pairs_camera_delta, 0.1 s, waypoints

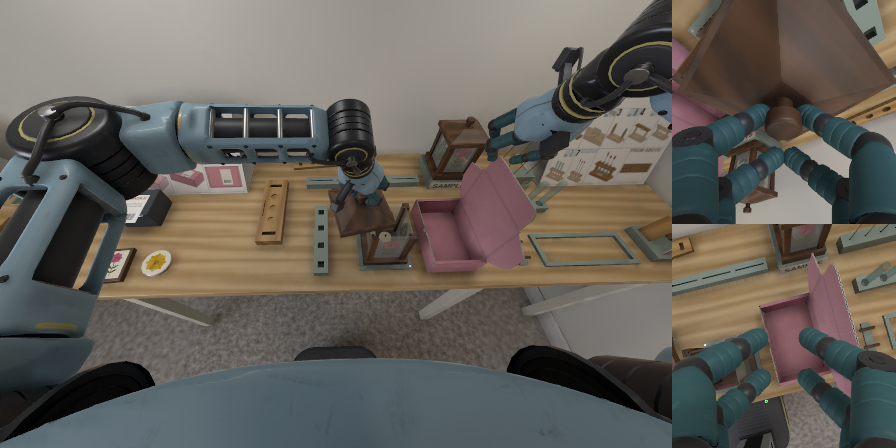R 317 -141 416, 10 10 99, 98 18 -12, 22, tips 19 -19 131, 19 19 131, -19 19 131, -19 -19 131. L 69 -78 520, 23 21 95, -82 -49 31, 17, tips 18 16 131, 19 -17 131, -19 -6 128, -19 7 127. Base. Head -2 57. Camera 1484, 0 -54 -84

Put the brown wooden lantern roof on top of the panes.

R: position x=-1 y=+0 z=+0 rotation rx=-0.2 ry=+0.0 rz=-0.3 grip=-1 thumb thumb_x=+0 thumb_y=+0 thumb_z=+0 index index_x=+0 index_y=-1 index_z=+0 middle middle_x=+0 middle_y=-1 middle_z=+0 ring ring_x=+0 ring_y=+0 ring_z=+0 | L: position x=+84 y=+7 z=+9 rotation rx=+0.2 ry=+3.8 rz=+4.9 grip=-16 thumb thumb_x=+0 thumb_y=-9 thumb_z=-3 index index_x=+0 index_y=+14 index_z=-5 middle middle_x=+0 middle_y=+3 middle_z=-1 ring ring_x=+0 ring_y=-3 ring_z=-1 | base forward=+0 left=+0 turn_left=+0.0 | head pan=+0.6 tilt=-0.7
